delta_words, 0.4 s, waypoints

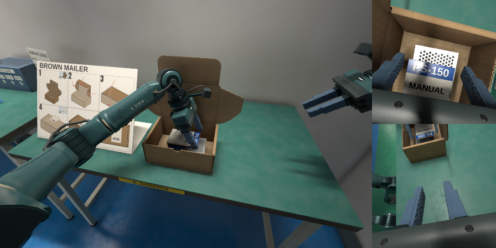R 333 231 376, -75 64 18, 22 -1 98, 30. L 37 369 423, 41 91 -9, -22 0 -98, 88. Base. Head 20 37. Camera 452, 0 60 80, 100 0 0

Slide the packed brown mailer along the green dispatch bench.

R right 0 L right 55 down 2 near 13 tipaway 0 B500500500 E497500
